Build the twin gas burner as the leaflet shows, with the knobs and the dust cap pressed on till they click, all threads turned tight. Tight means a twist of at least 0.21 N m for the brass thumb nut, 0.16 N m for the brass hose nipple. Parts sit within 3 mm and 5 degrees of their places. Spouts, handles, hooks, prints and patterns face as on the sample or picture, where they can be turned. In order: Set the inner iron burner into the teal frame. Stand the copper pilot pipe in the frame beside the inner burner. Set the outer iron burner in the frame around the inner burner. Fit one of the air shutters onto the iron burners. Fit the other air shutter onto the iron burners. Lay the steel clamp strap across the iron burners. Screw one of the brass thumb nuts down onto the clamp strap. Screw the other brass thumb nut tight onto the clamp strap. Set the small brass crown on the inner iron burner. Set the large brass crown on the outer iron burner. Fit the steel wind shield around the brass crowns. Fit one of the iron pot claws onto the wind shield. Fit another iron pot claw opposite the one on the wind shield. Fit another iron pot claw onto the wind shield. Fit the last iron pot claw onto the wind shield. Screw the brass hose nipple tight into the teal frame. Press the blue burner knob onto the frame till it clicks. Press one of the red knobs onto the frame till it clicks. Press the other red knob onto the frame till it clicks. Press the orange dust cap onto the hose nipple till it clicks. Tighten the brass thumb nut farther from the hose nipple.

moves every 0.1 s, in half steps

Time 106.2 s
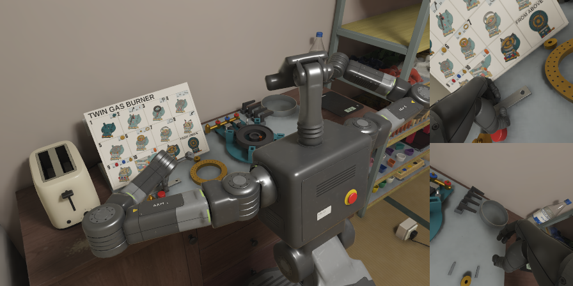C536 R594670557499600500471500596033t515523624i524571626m507571625r490540566l479539560e670645502 L440707470498600503553503415011t518471606i518433604m506457574r490460566l479461560e429648373

Lt500498500i500501504
Lt500498500
Lt500498500
Lt500498500
Lt500498500i499497504
Lt500498500
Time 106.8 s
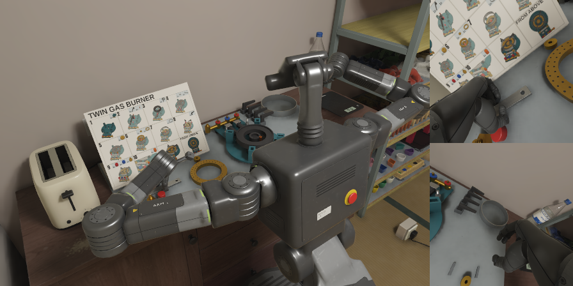C536 R594670557499600500471500596033t515523624i524571626m507571625r490540566l479539560e670645502 L440706470498600503553503415007t518467607i518433604m506457574r490460566l479461560e429648373

hold
Li499497504
Lt500499500
hold
Li499497504
Lt500503499i499498503
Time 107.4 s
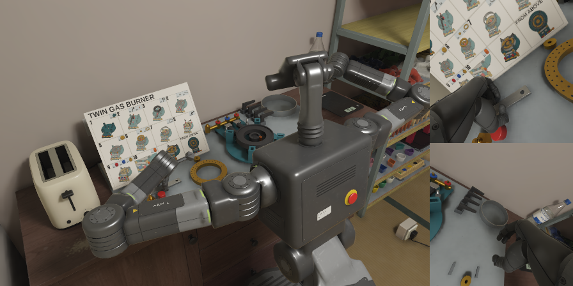C536 R594670557499600500471500596033t515523624i524571626m507571625r490540566l479539560e670645502 L440706470498600503553503415006t518465607i518432604m506457574r490460566l479461560e429648373

Lt500501499i500500503m500500498r500500498l500500499
Lt500498498i500502502m500500497r500500497l501500497
Lm500500497r500500497
Lm500500497r500500497l501499497
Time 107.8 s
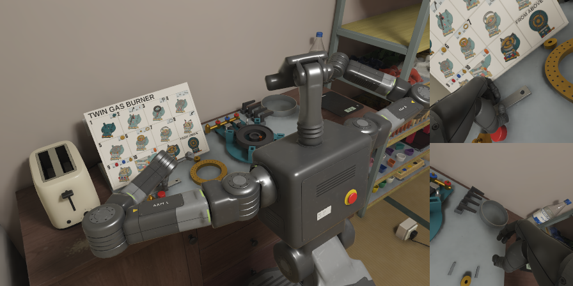C536 R594670557499600500471500596033t515523624i524571626m507571625r490540566l479539560e670645502 L440707470498600503553503415005t518464605i518433603m506456571r490460563l479461557e429648373

Lm500500497r500500497
Lm500500497r500500497l500500498
Lm500500497r500500497l500500498
Lm500500497l500500498
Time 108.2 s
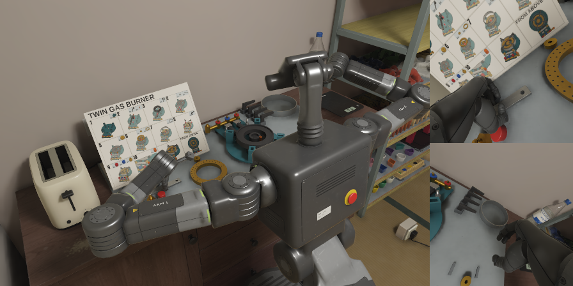C536 R594670557499600500471500596033t515523624i524571626m507571625r490540566l479539560e670645502 L440707470498600502553503415004t518464604i518433603m506456567r490460560l479460554e429648373

Lm500500497r500499497l500499498
Lm500500497l500499498
Li500502503l500499498
Lm500499498r500499499
Ll500499499
Lt501499500m500499499r499499499
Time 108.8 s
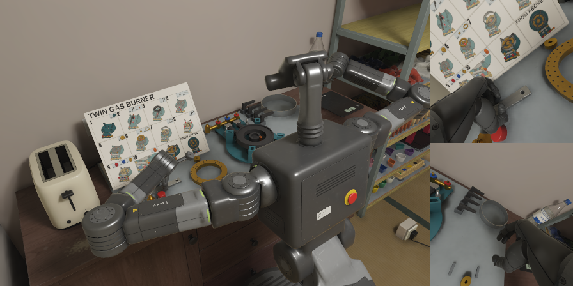C536 R594670557499600500471500596033t515523624i524571626m507571625r490540566l479539560e670645502 L440707470498600502553503415004t518463604i518433603m506455563r490458556l478458551e429648373

Lr499499499
Lt500499500r500498499
hold
Lr500499500
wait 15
L505518493
L505506493
L505492493
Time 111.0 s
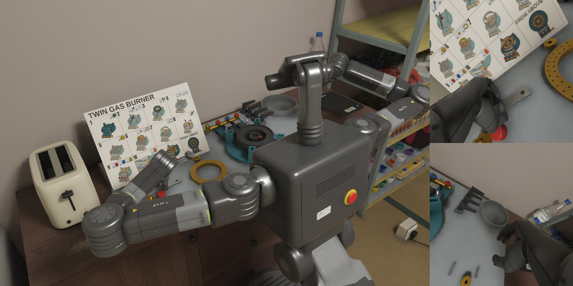C536 R594670557499600500471500596033t515523624i524571626m507571625r490540566l479539560e670645502 L440706470499600501553502415003t518463604i518433605m506455563r490457556l478458551e429648373

L505478495
L500466500t500499499i500502500
L500474500t500498500i500502500
Lt500503502i500500502m500501512r500503510l501503509
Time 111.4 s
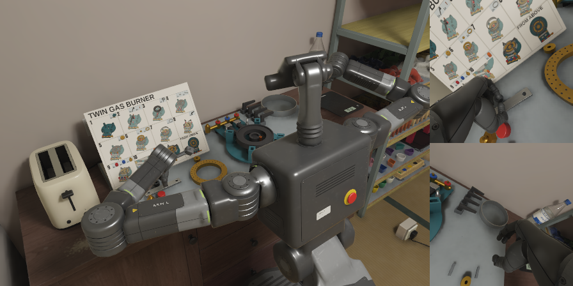C536 R594670557499600500471500596033t515523624i524571626m507571625r490540566l479539560e670645502 L441702470500600500553500415001t518461604i518436606m506455563r490457556l478458551e429647373

Lt499501502i500503502
hold
Lt500499501i501505500m500500502
Lt500498500i500505500
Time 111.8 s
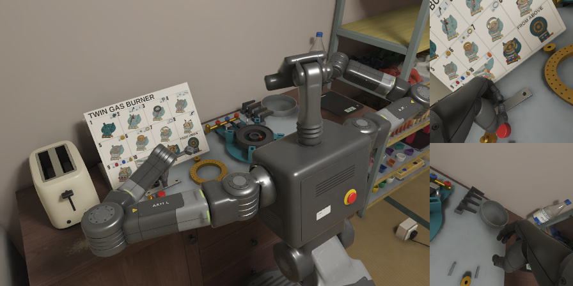C536 R594670558499600500471500596033t515523624i524571626m507571625r490540566l479539560e670645502 L441702470500600500553500415000t517463606i518440608m506456574r490460566l479461560e429647373

Li500505500
Lt500499500i500505500
Lt500499500i501505500
Lt500499500i501505500
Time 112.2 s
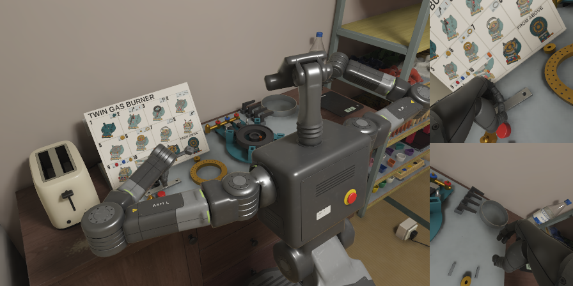C536 R594670558499600500471500596033t515523624i524571626m507571625r490540566l479539560e670645502 L441702470500600500553500415000t517461606i519446608m506457574r490460566l479461560e429647373

Lt500503500i500496500
L500496498t500510501i498489499
L500494500t500514501i498485499
L498492500
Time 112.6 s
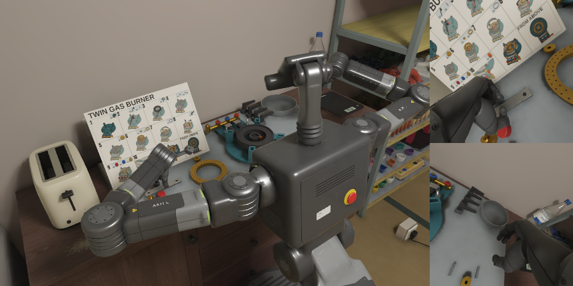C536 R594670558499600500471500596033t515523624i524571626m507571625r490540566l479539560e670645502 L441701470500600500553500415012t517472607i517434607m506457574r490460566l479461560e429647373

L498492500i499495500
L498492498t500502499
L500492498500502500500
L500492498
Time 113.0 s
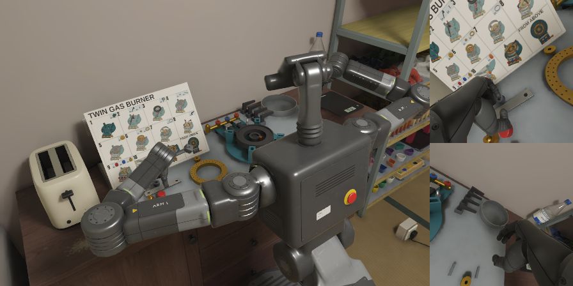C536 R594670558499600500471500596033t515523624i524571626m507571625r490540566l479539560e670645502 L440699470500600500552500415016t517475606i517431607m506457574r490460566l479461560e429647373

L500492500
hold
L500496500
hold
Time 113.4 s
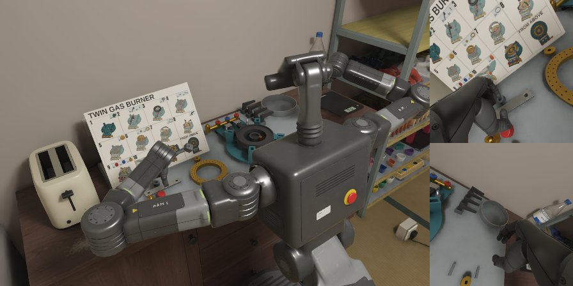C536 R594670558499600500471500596033t515523624i524571626m507571625r490540566l479539560e670645502 L440699470500600500552500415016t517475606i517431607m506457574r490460566l479461560e429647373

hold
hold
L500514498
L500528498
L500536498
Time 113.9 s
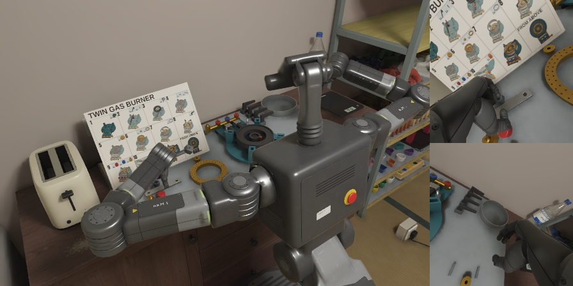C536 R594670558499600500471500596033t515523624i524571626m507571625r490540566l479539560e670645502 L440701469500600500552500415016t517475606i517431607m506457574r490460566l479461560e429647373

L500536500
L500534500
L500528498
L503524496
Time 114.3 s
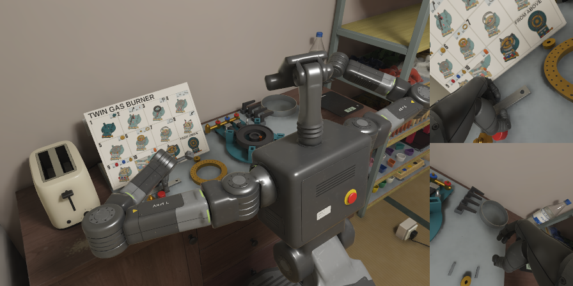C536 R594670557499600500471500596033t515523624i524571626m507571625r490540566l479539560e670645502 L440706470499600502552502415016t517475606i518433605m506457574r490460566l479461560e429649373

Lt500497500i500500503
L503522496t500495500i500502504
hold
Lt500497500
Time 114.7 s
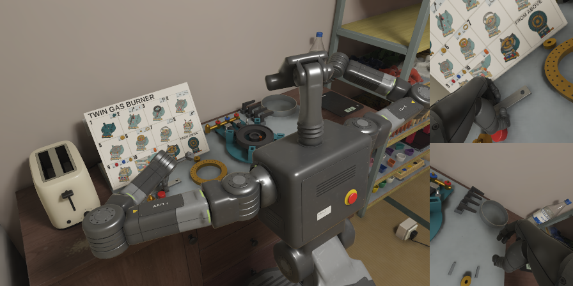C536 R594670557499600500471500596033t515523624i524571626m507571625r490540566l479539560e670645502 L440706470498600503552503415011t518471606i518434604m506457574r490460566l479461560e429649373

L505522493t500498500i500501504
Lt500498500i500501504
Lt500498500
Lt500497500
Li500502503
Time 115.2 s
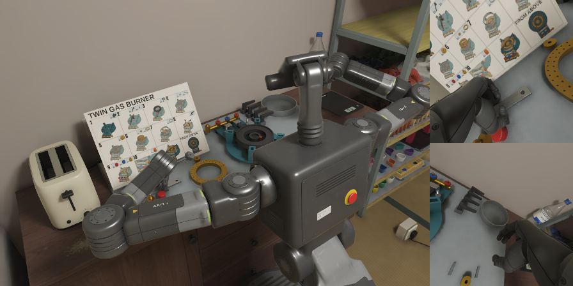C536 R594670557499600500471500596033t515523624i524571626m507571625r490540566l479539560e670645502 L440706470498600503552503415007t518468606i518435604m506457574r490460566l479461560e429649373

Lt500498500
Lt500498500i499497503
hold
hold
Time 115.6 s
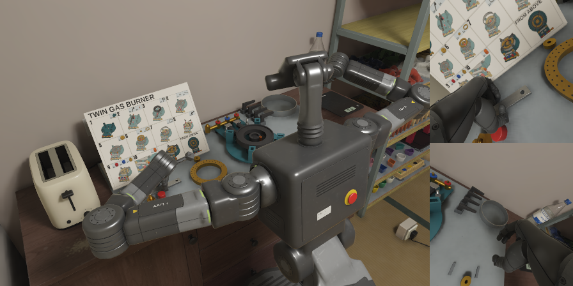C536 R594670557499600500471500596033t515523624i524571626m507571625r490540566l479539560e670645502 L440707470498600503552503415005t518465606i518433604m506457574r490460566l479461560e429649373

Lt500499500i499496504
Lt500499500
Lt500502499i499498503
Lt500500498i500501503m500500498r500500498l500500498
Lt500498498i500502503m500500497r500500497l501500497
Li500502503m500500497r500500497
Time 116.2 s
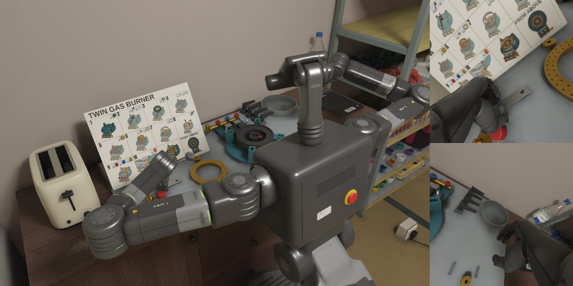C536 R594670557499600500471500596033t515523624i524571626m507571625r490540566l479539560e670645502 L440707470498600503553503415005t518465605i518433603m506456572r490460564l479461558e429649373

Lm500500497r500500497l501499497
Lm500500497r500500497
Lm500500497r500500497l500500498
Lm500500497r500500497l500500498
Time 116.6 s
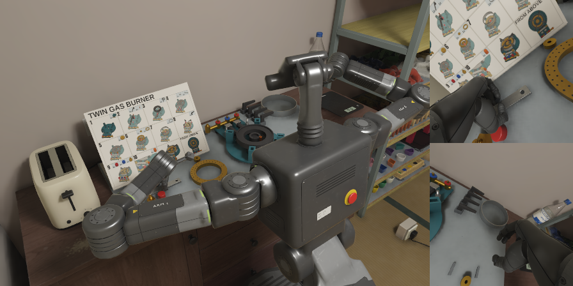C536 R594670557499600500471500596033t515523624i524571626m507571625r490540566l479539560e670645502 L440707470498600503552503415003t518463604i518434603m507456568r490460560l479460555e429649373

Li500501503m500500497l500500498
Lm500500497r500499497l500499498
Lm500500497l500499498
Lm500499498
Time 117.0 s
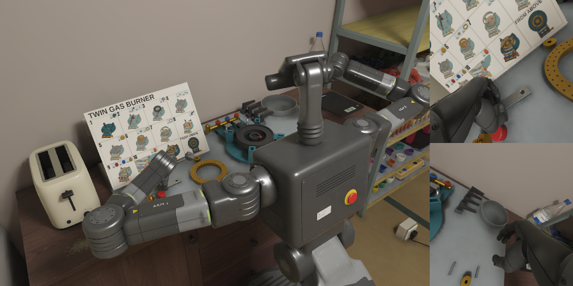C536 R594670557499600500471500596033t515523624i524571626m507571625r490540566l479539560e670645502 L440707470498600502553503415003t518463604i518434603m507456564r490459557l479460552e429649373

Lr500499499l500499499
Lm500499499
Lr499498499
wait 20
L505518493
L505506495
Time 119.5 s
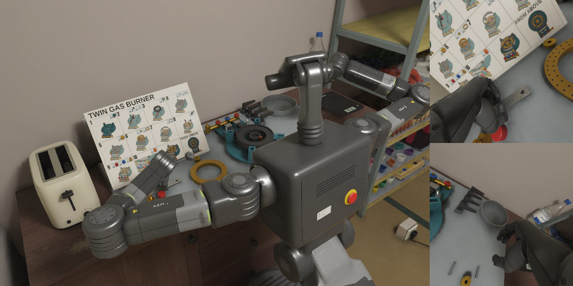C536 R594670557499600500471500596033t515523624i524571626m507571625r490540566l479539560e670645502 L440706470499600502552503415004t518463604i518433604m507455563r490457556l478458551e429649373

L505492495
L503478494t500499500i500502502
L500466498t500498500i500503500e500484498
L500476498
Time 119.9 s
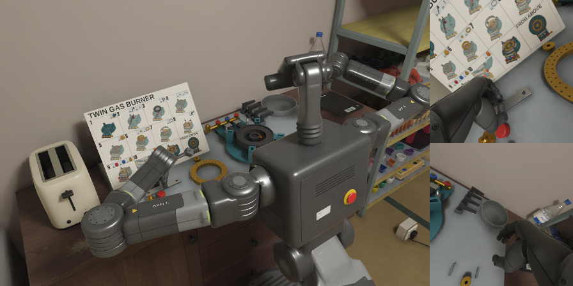C536 R594669558499600500471500596033t515523624i524571626m507571625r490540566l479539560e670645502 L440702469500600500552500415001t518462604i518436606m507455563r490457556l478458551e429647373

L500490500t500501502i500503501m500501512r501503510l501502509
Lt500501502i500503502
Li500503502
Lt500499501i501504501
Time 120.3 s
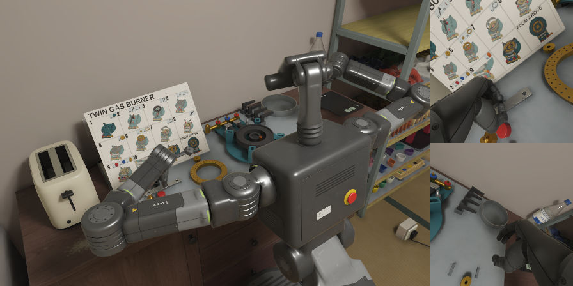C536 R594670558499600500471500596033t515523624i524571626m507571625r490540566l479539560e670645502 L440702469500600500552500415000t518462606i518439608m507456574r491460566l479461560e429647373

Li501505500
Li501506499
Lt500499500i500506500
Lt500504500i499497500
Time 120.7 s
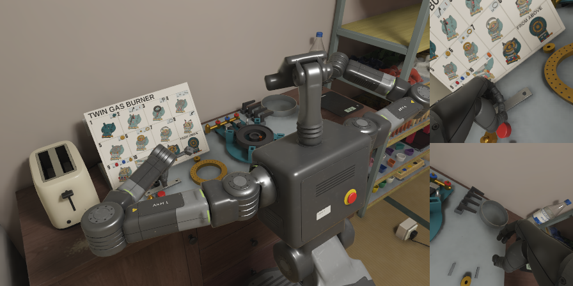C536 R594670558499600500471500596033t515523624i524571626m507571625r490540566l479539560e670645502 L440702469500600500552500415000t518461607i519446608m507456575r491460566l479461560e429647373

L500496500500498500500t500510500i499490500
L500492500t499514501i498486499
L500490500
L500490500t499505500i499495500
